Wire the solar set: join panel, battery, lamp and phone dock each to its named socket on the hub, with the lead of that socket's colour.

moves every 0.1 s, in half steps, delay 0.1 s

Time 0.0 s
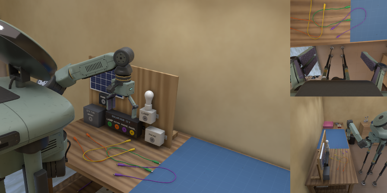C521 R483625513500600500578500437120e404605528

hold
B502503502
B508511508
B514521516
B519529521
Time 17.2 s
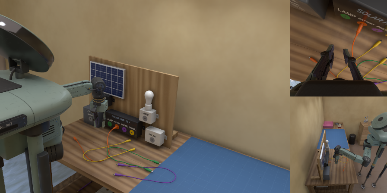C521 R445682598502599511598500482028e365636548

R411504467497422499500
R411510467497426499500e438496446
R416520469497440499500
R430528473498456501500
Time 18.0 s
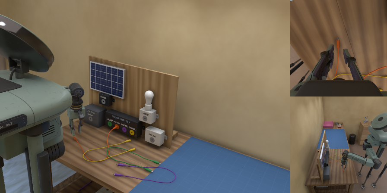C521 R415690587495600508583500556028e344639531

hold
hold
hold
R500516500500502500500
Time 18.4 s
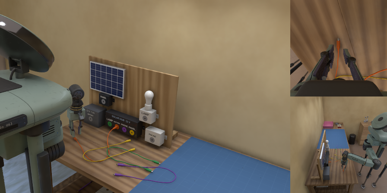C521 R415691587495600507583500556028e345640531

R500532500
R500538500e496512497
R500536500
R500524500
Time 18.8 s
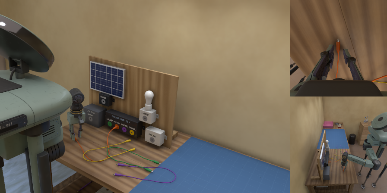C521 R415698587495600507583500556028e344642531

R500514500
hold
hold
R500502500500500500472
hold
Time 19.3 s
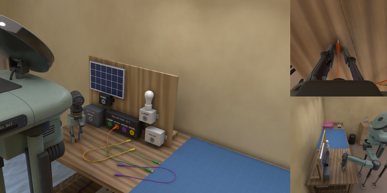C521 R415700587495600507583500556028e344644531

hold
hold
R500500500
hold
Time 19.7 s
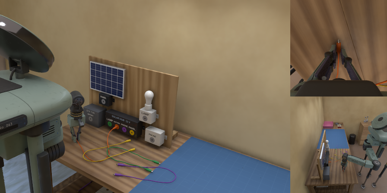C521 R415700587495600507583500556012e344644531

hold
hold
hold
hold
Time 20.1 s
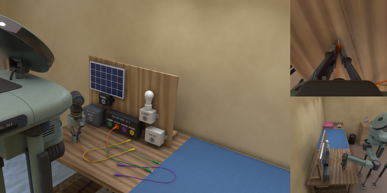C521 R415700587495600507583500556011e344644531

R499474503500506500500
R499448507500514500500
R497434524500536500500
R496436545501558502500e513474511
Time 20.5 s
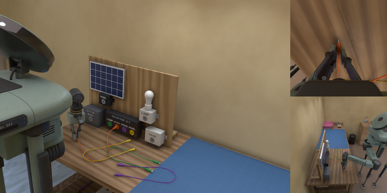C521 R415695588496600508586500551011e344642531

R493454565501574502500e518480518
R494474575502582499500e520494521
R493498578502584499500
R495514577503582501500
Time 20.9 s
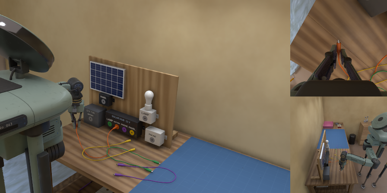C521 R414685600500600509600500503011e348638535

R503524580503576501500
R512528575503564501500
R521524561503540501500e540508533
R524516546503520501500e533502525
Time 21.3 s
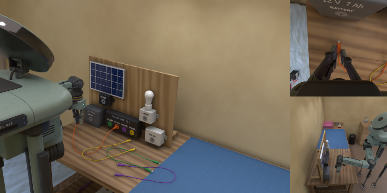C521 R414689616505600508587500451011e355643542

R518506527e522500516
R508502512e511498508
hold
hold
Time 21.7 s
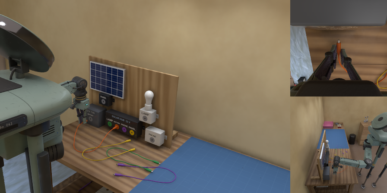C521 R418691623505599509582500443011e361643546

R500500500
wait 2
R506502511499498498500
R511502521500496500500
R514502522500496500500
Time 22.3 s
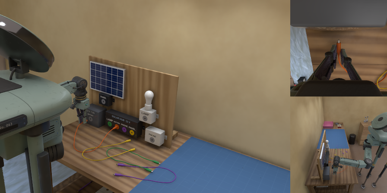C521 R418691624506599508583500444011e361643547

R513500516
R509500513
R510500515
R510500515
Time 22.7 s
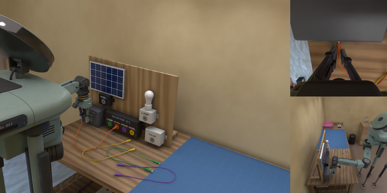C521 R421691628506599508584500445011e366643550

R509500513
R511500517
R512500519
R511500517
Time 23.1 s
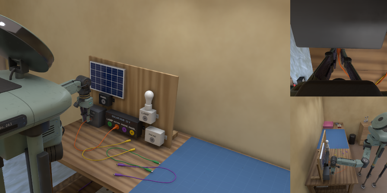C521 R422691630505600507584500445011e369643552

hold
hold
R503500505
R500500500
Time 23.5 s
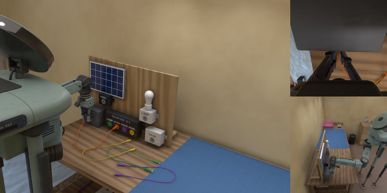C521 R423691631505600507584500445011e370643552

R499500498
hold
hold
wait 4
R499498498500500500517
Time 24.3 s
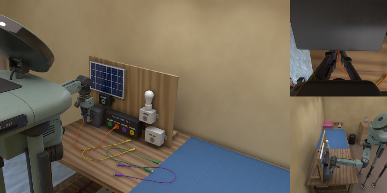C521 R423691630505599508584500446011e369643551

hold
hold
R500500500
hold
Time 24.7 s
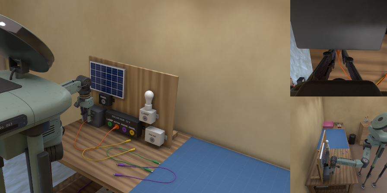C521 R422691630505600508584500446022e368643551

hold
hold
hold
R498476483e486486489
R502456461500502500500e476476483
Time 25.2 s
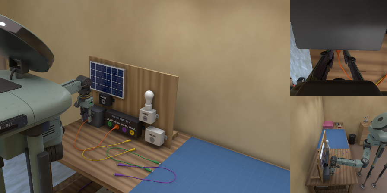C521 R423689629505600508584500446028e367642551

R524456433502506499500e468476478
R554472413500510500500e475486482
R576484409500514500500e493494495
R591492410499518498500e506496503
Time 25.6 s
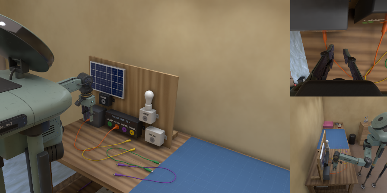C521 R430682615506599509581501441028e363639547

R599498417499522498500e523496515
R604500426499524498500e537502524
R609502432499524498500e549498529
R614504438499524498500
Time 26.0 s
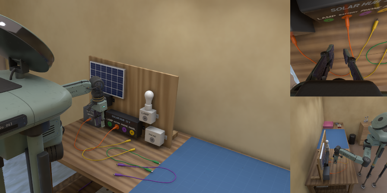C521 R451682598508599509571500429028e366638550

R617504455499522498500
R618508468499520498500e586498536
R608520482500516500500
R588528492500510500500
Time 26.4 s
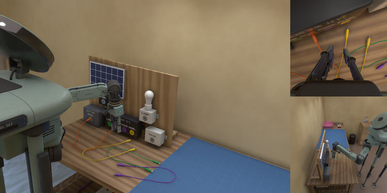C521 R475683589509599507559500419028e382638557

R553538497499506498500
R522540500
R505524502
R500510500
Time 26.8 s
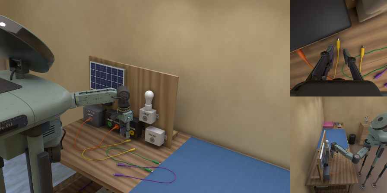C521 R485691588510599506556500417028e393642561

R500502500502500499500
hold
hold
hold
R499514503
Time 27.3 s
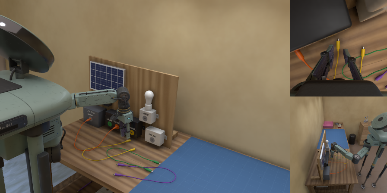C521 R485691588510599507556500417028e392642561

R498530505500502500500
R499538503e496514500
R500536500e497510504
R500526500
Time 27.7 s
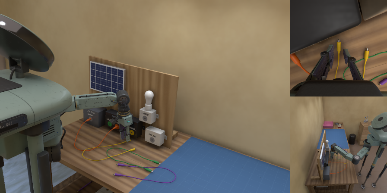C521 R485697589510599507555500416028e392645561

R500516500
hold
hold
R498502501500500500472
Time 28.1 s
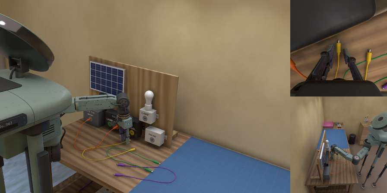C521 R485700589510599507555500416028e392646561

hold
hold
hold
R502500499
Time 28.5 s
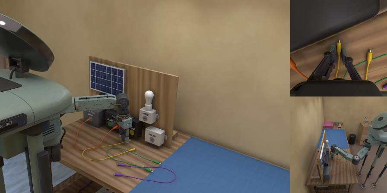C521 R485700589510599507555500416012e392646561

hold
hold
hold
hold
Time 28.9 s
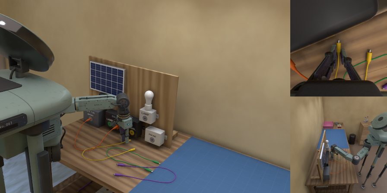C521 R485700589510599507555500416011e392646561

hold
R499474498500492500500
R497450495500482500500
R488446477502458499500e488466495
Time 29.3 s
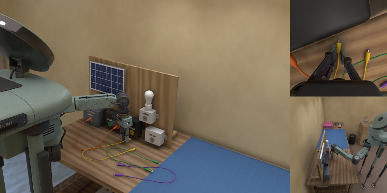C521 R485695589510599508560500420011e392644561

R481464463502440499500e480468492
R489484479501454497500
R505496502499476498500
R510502511
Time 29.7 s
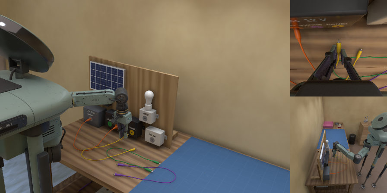C521 R483690584509599512581500442011e389640560

R505502506
R502500504
hold
hold
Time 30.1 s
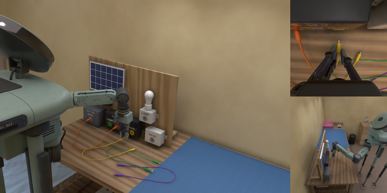C521 R484690586508599511583500444011e391640560

hold
R507500510500498500500
R515500519498496501500
R516500521498496501500
R514500518
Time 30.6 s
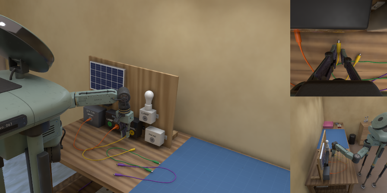C521 R485690588508599511583500445011e393640561

R510500515
R508500516
R509500513
R509500513
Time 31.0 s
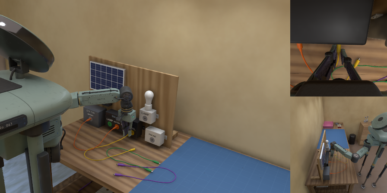C521 R488690591507599510584499445011e396640561

R512500519
R514502522504500498500
R513502520
hold
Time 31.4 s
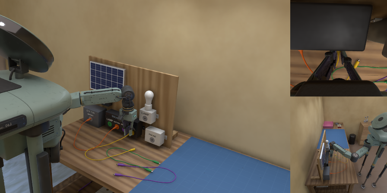C521 R489691593506599509584500445011e399641562

hold
R503500505e495490498
R500500500
R499500498
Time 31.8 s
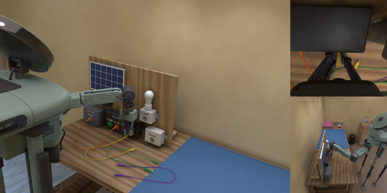C521 R489691593507599510584500445011e398639562

hold
hold
R500500500500500500517
hold
